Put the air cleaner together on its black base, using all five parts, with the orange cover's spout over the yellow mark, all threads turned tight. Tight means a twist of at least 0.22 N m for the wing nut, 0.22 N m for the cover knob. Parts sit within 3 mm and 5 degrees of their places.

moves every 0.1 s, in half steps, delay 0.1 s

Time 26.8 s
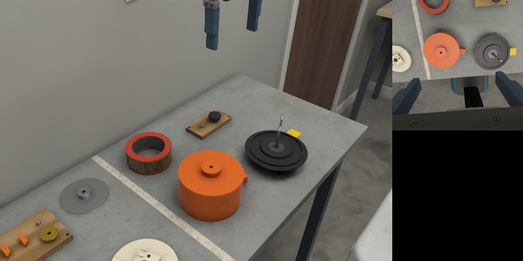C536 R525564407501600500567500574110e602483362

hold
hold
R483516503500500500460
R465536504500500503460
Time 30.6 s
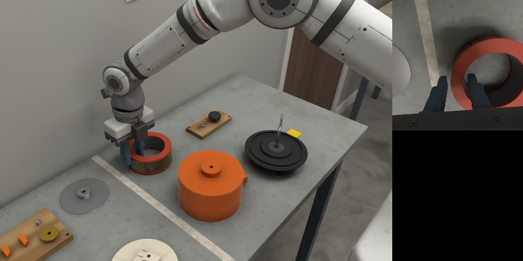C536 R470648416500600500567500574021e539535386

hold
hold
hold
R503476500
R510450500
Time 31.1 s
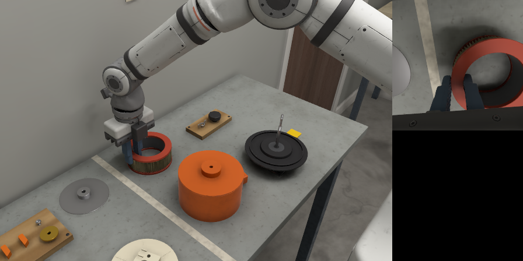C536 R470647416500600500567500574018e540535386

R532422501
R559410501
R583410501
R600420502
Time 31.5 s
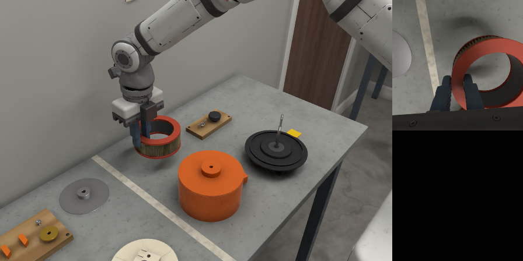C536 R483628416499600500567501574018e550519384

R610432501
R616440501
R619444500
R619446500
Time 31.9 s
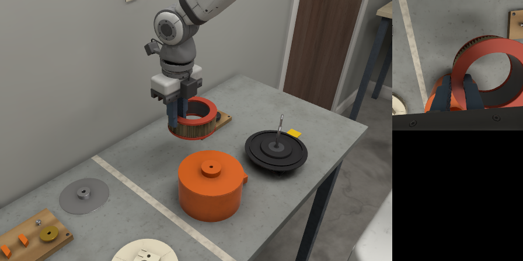C536 R503617416499600500567501574018e568501380

R619446503501500498500
R619446503
R620450501
R620460501
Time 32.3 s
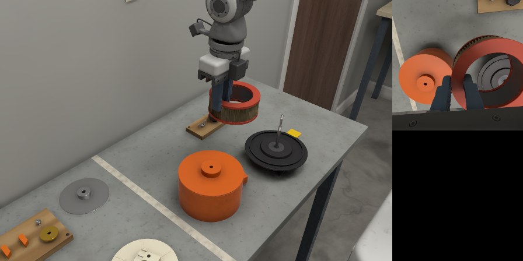C536 R528606416499600500567501574018e588489375

R612486503
R598518502
R573558501
R550590502
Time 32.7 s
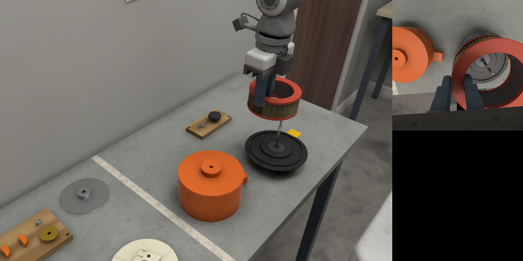C536 R548609416499600500567501574018e598486372

R528604503
R512602501
R503580500
R500554500
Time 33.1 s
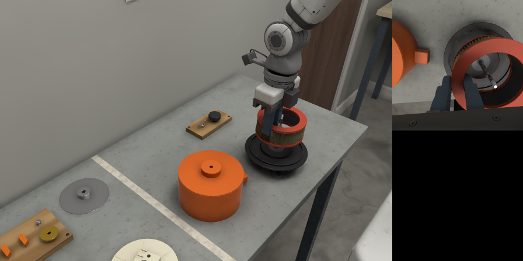C536 R552629417500600499567500574018e588492383

R500524500
hold
hold
hold
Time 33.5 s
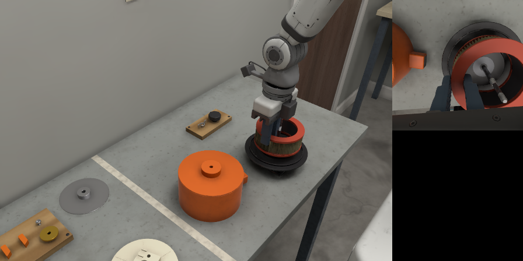C536 R552632417500600500567500574018e586493384

hold
R500508500
R500516497
R500520497
R500516497
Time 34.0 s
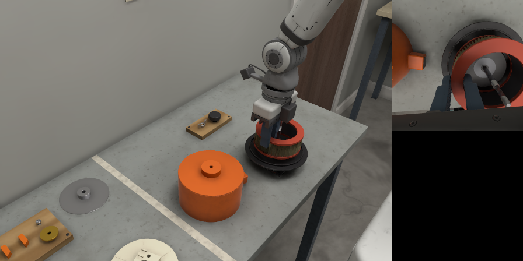C536 R551635416500600500567500574018e584495386

R500514500
R500512500
R500508500
hold
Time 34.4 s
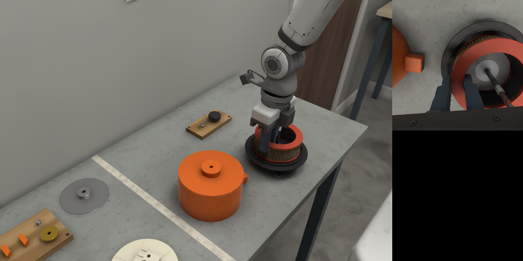C536 R551638416500600500567500574018e582496387

hold
R500502500500500500520
hold
hold
hold
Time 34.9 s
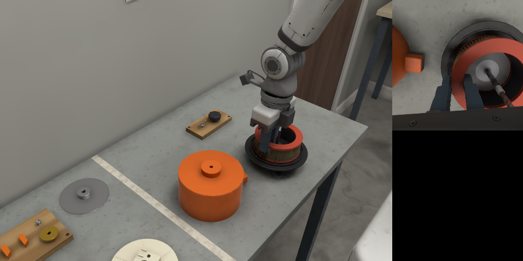C536 R551638416500600500567500574027e582496388

hold
hold
R500498500
hold
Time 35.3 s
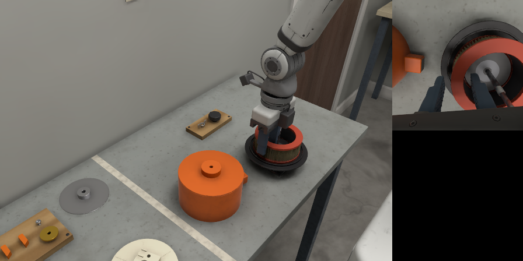C536 R551638416500600500567500574038e582496388

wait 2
R500476500500500500510
R494454498
R470442493
R441446486
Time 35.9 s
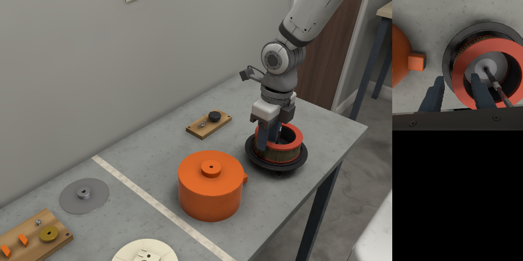C536 R550632416500600500567500574047e586493383

R405460480
R386476473
R375490471
R372498471
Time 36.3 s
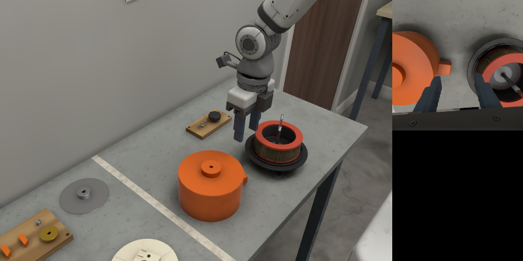C536 R531625412500600500567500574048e578495379

R374504472
R374506472
R374510472
R374514472
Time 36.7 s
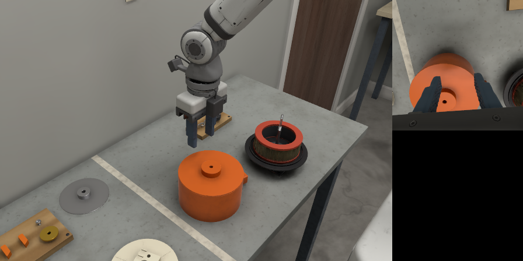C536 R504625406501600500567499574048e563504377

R374516472
R374518472499500502500
R376522474
R377526475
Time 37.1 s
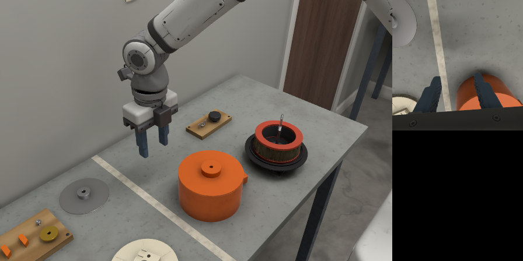C536 R478629400501600500567500574048e547518375

R377530475
R382538476
R393552477
R411562480
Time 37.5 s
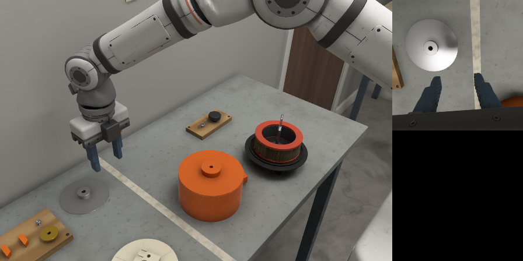C536 R453636395501600500567499574048e533540373

R444560489
R472550497
R493526502
R499510502
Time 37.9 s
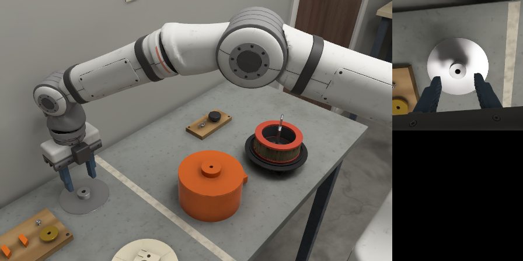C536 R443647393501600500567500574048e527555373

hold
hold
R502516501
R504532501
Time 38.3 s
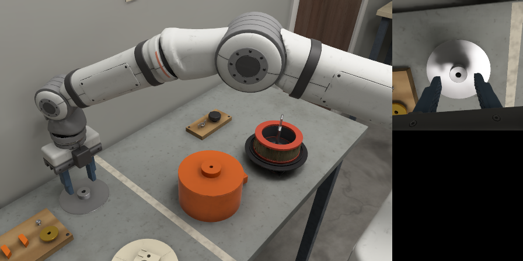C536 R443648393500600500567500574048e527555373

R503540500
R500530500
R500516500
hold
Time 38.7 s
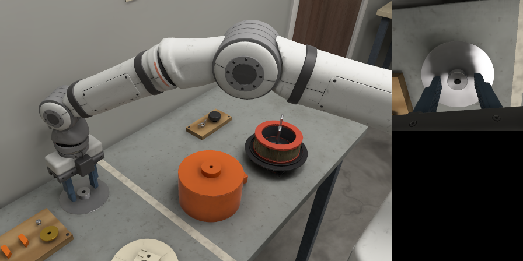C536 R443655393500600500567500574048e526559373

hold
R500500500500500500475
hold
hold
hold
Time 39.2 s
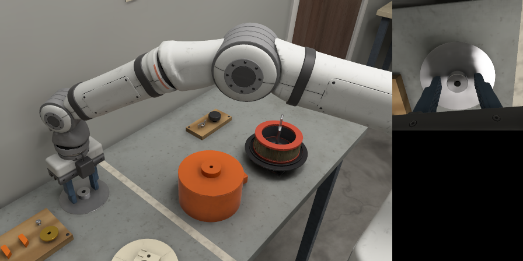C536 R443655393500600500567500574042e526559373

hold
hold
hold
R500498500500500500492
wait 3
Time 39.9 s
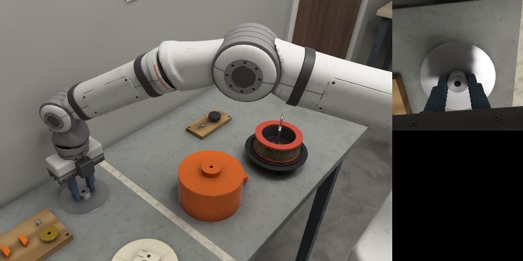C536 R443655393500600500567500574029e526559373

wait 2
R507478500
R518454503
R543432512
R572426520
